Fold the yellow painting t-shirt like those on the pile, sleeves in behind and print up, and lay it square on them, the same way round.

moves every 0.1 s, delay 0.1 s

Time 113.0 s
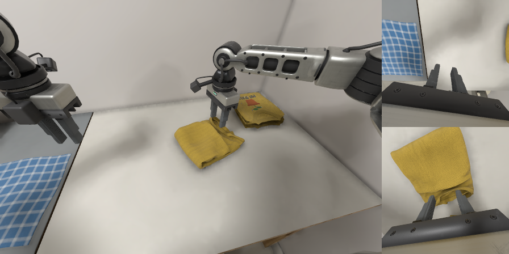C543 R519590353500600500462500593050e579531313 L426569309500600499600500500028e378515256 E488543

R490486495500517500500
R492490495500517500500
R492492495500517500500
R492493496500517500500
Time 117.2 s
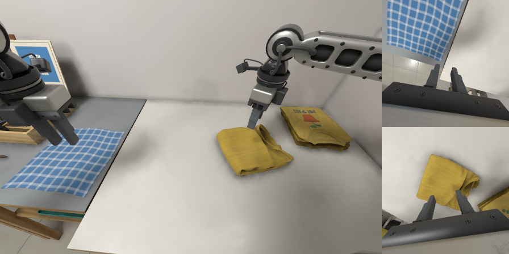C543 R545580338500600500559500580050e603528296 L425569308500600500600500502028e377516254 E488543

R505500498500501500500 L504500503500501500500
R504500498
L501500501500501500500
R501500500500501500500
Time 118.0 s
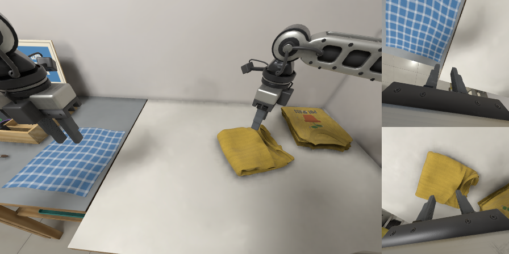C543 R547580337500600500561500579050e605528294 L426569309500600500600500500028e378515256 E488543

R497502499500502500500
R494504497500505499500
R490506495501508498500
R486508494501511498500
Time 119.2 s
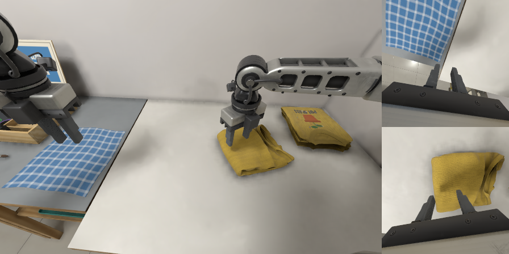C543 R532592331508600502589492544053e594531304 L426568309500600500600500500028e378515256 E488543

R494515499501509499500
R496511500501506500500
R498506500501503500500
R500502499500501500500
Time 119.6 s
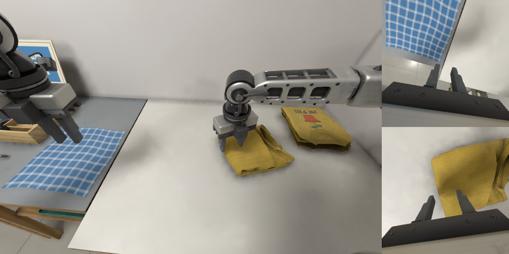C543 R529600330510599503596490527053e591534307 L426568309500600500600500500028e378515256 E488543

R500500500
hold
R500501500
R500504500
R500508500e498501502
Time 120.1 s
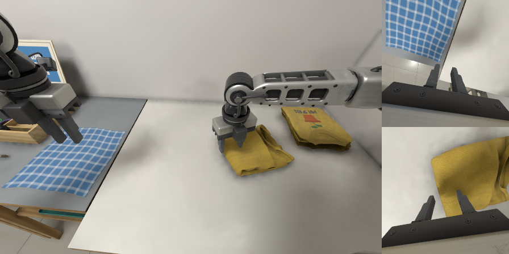C543 R528601330510599503596490527053e591534307 L426568309500600500600500500028e378515256 E488543

R500511500e498500502
R500511500
R500510500
R500508500
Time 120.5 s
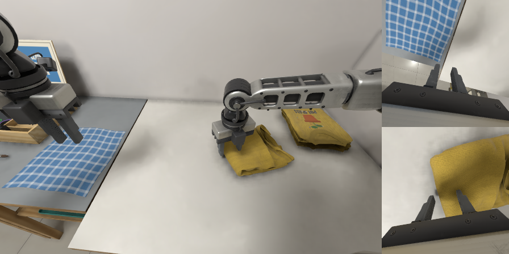C543 R528605330510599503596490527053e590535307 L426569309500600500600500500028e378515256 E488543

R500505500
hold
R500500500
hold
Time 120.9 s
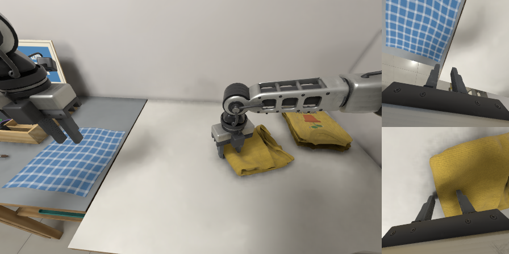C543 R528607330510599503596490527053e590536307 L426569309500600500600500500028e378515256 E488543

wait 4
R500502500
R500504500
R501504500
R501504500
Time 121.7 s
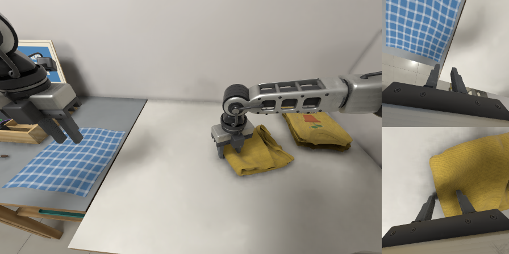C543 R528608330510599503596490527053e590537307 L426569309500600500600500500028e378515256 E488543

R500504500
R500505500
R501505500
R501505500
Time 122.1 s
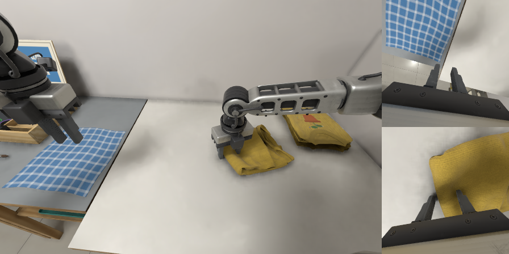C543 R529609330510599503596490526053e590537308 L426569309500600500600500500028e378515256 E488543

hold
hold
hold
hold
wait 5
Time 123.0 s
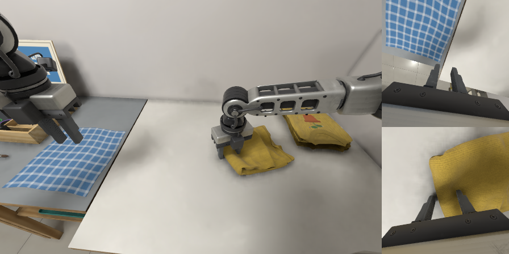C543 R529610330510599503596489526053e590537308 L426569309500600500600500500028e378515256 E488543

R501504500500500500497
hold
hold
R500504500499500501497
hold
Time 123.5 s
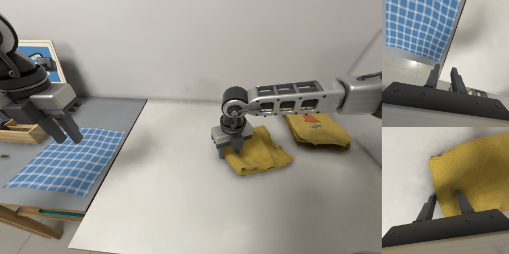C543 R529610330511599503596488526047e589537308 L426569309500600500600500500028e378515256 E488543

R499504500500500501497
hold
R499504499500500502497
hold
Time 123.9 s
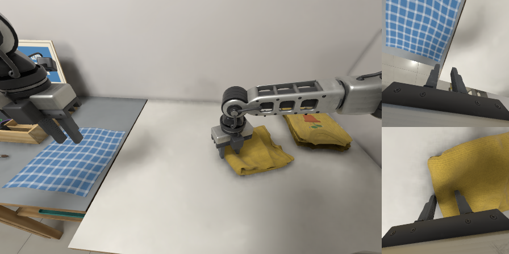C543 R529610331511599503596488526042e589537308 L426569309500600500600500500028e378515256 E488543

R499504499499500501497
hold
R499505499499500501497
hold
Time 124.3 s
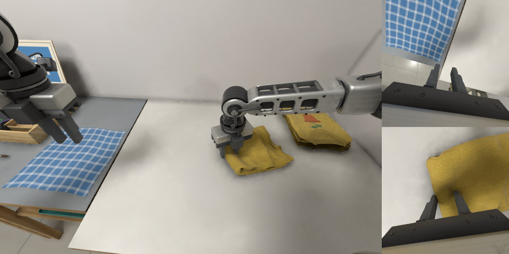C543 R529609330511599503596488526038e589537308 L426569309500600500600500500028e378515256 E488543

R500504499500500501497
hold
R499504499499500501497
hold
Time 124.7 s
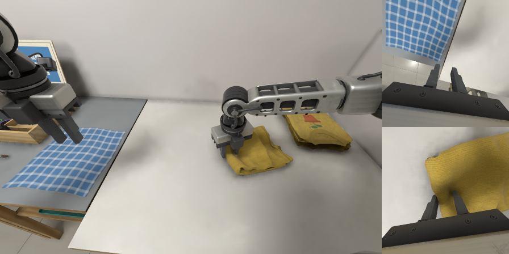C543 R529609331511599503596488526035e590537308 L426569309500600500600500500028e378515256 E488543

R499505499500500501497
hold
R500504499499500501497
hold
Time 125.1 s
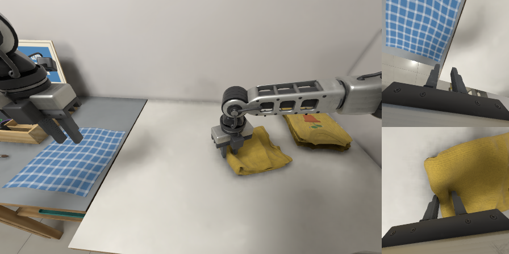C543 R529609331511599504596488526029e589537308 L426569309500600500600500500028e378515256 E488543

R499504499500500501497
hold
R500505499499500501497
hold
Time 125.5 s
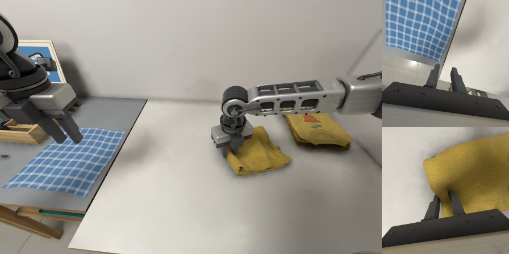C543 R529609331511599504596488526025e589537308 L426569309500600500600500500028e378515256 E488543

R500504499499500501497
R500504499500500501500
hold
R500504499500500501497
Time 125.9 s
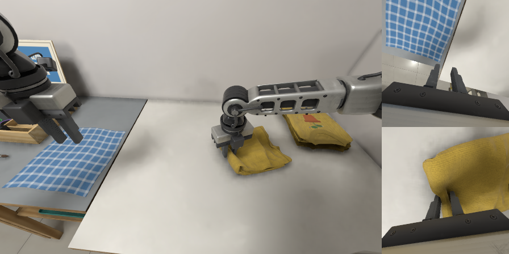C543 R529609331511599503596489526023e590537308 L426569309500600500600500500028e378515256 E488543

hold
hold
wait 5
R500504499499500500492
hold
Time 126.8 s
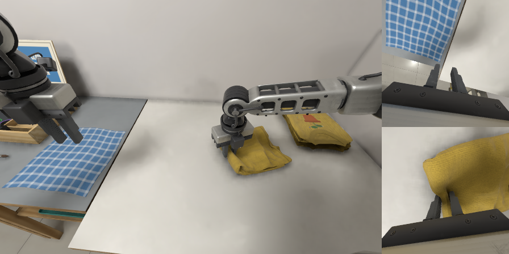C543 R529609331510599504596489526021e590537308 L426569309500600500600500500028e378515256 E488543

R500504499499500500494
hold
R501504499500500500496
hold
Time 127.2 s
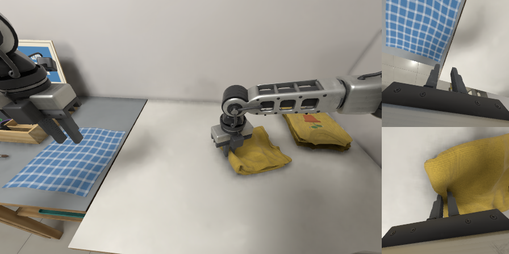C543 R528609331510599503596489526009e590537308 L426569309500600500600500500028e378515256 E488543

R501504499499500500497
hold
R501504499500500500497
hold
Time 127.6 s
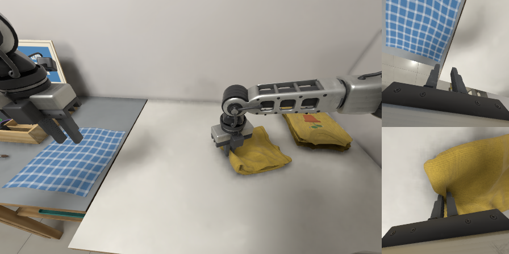C543 R528609331510599503596489526007e590537308 L426569309500600500600500500028e378515256 E488543

hold
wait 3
R501501498499500501500
R501497498
R501492499499500501500
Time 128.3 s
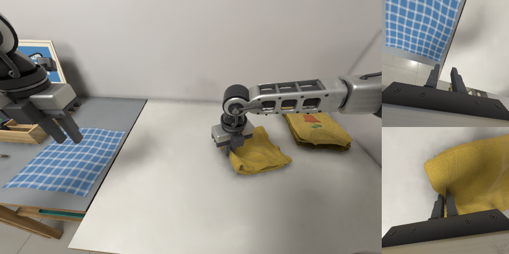C543 R529608330510599503596490526007e590537307 L426569309500600500600500500028e378515256 E488543

R502487500499500501500
R503482501499500501497
R504478501499501502500
R505474502499500503500
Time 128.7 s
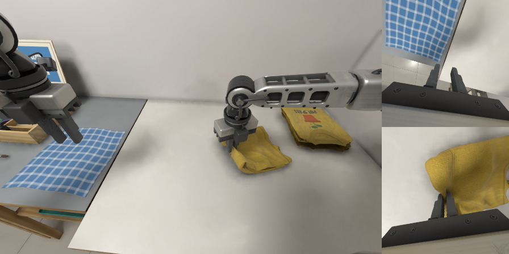C543 R530602330508600502596492527007e592535306 L426568309500600500600500500028e378515256 E488543

R507471502499500503500
R510470503499500503500
R512472503499500503500
R514473504499500503500
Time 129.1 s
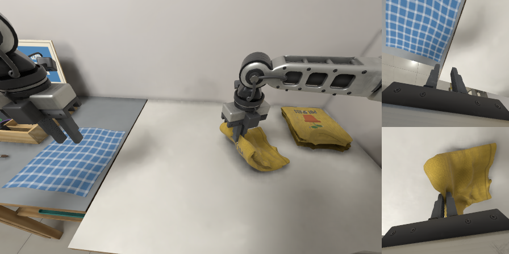C543 R533590331504600501596496527007e596531303 L426569309500600500600500500028e378515256 E488543

R515473504499500503500
R516474505
R516474505500500501500
R517475505
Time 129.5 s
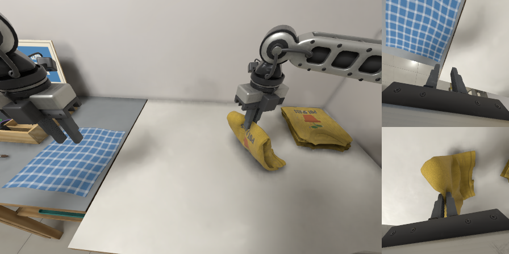C543 R540578333500600500596500527007e602528298 L426569309500600500600500500028e378515256 E488543

R519475505
R520476506
R520477506500499500500e506493492
R520477506500498500500e505491492
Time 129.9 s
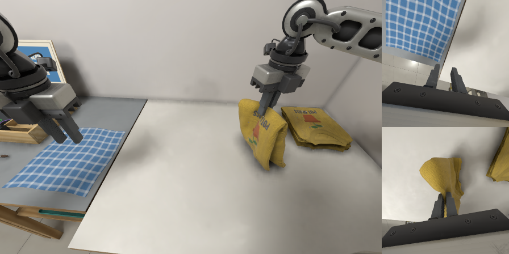C543 R548567336500600500596500527007e605526294 L426569309500600500600500500028e378515256 E488543

R521477505500497500500
R520476505500496500500
R519476504501495500500
R517477503503492499500
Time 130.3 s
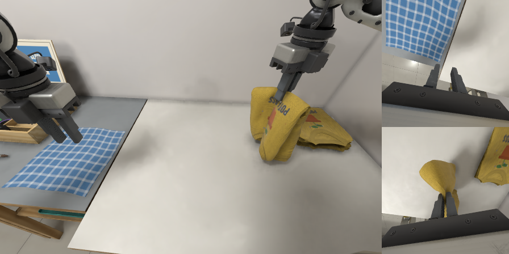C543 R556558338499600500595501531007e607523291 L426568309500600500600500500028e378515256 E488543

R516478503504489499500
R514481503504487499500
R513485502504487499500
R513489501504487499500
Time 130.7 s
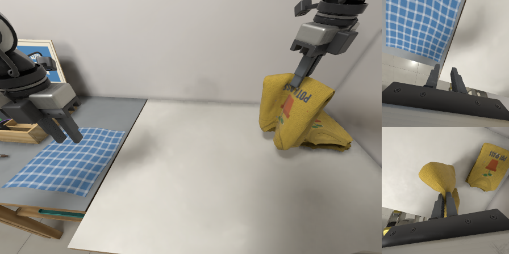C543 R563549339500600505589498545007e609521288 L426568309500600500600500500028e378515256 E488543

R513492501504487499500
R511494500503487498500
R510495499502487498500
R509495499502486498500
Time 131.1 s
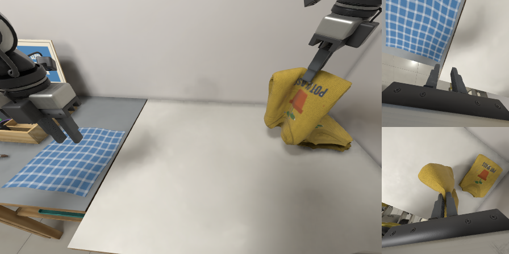C543 R568545339500599511577493563007e611522285 L426568309500600500600500500028e378515256 E488543

R509496499502486498500
R509497499502487498500
R508498499502487498500
R507498499502488498500
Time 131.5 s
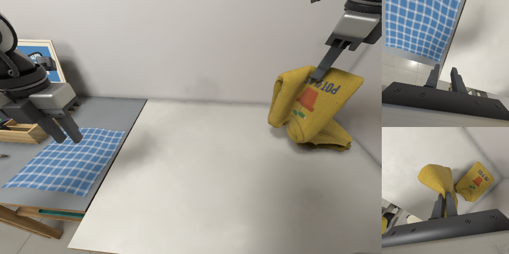C543 R572543339501599514563489577007e613523283 L426568309500600500600500500028e378515256 E488543

R505499499502489498500
R504499499501491499500
R504500499501493499500
R503500499500495499500
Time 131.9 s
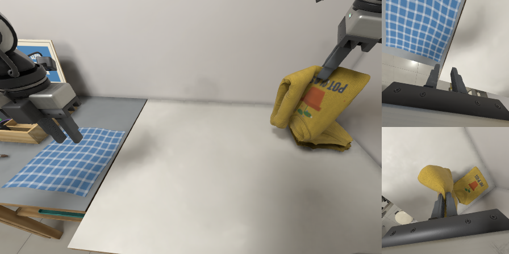C543 R575543339501599516551486585007e614524281 L426568309500600500600500500028e378515256 E488543

R502500499500496499500
hold
hold
hold
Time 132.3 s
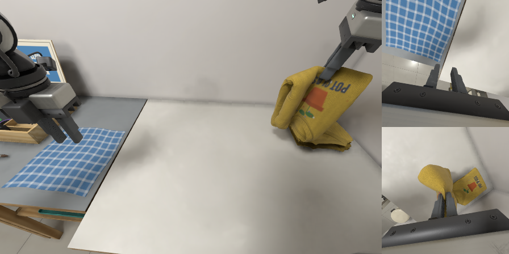C543 R575543338501599517547485587007e614524280 L426568309500600500600500500028e378515256 E488543

hold
hold
hold
hold
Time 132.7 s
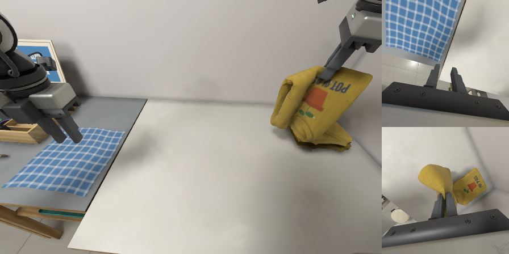C543 R575543338501599517547485587007e614524280 L426568309500600500600500500028e378515256 E488543

hold
hold
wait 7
Re502496497 L500497500e500497500
R500501500e503494496 L500493500e500492500
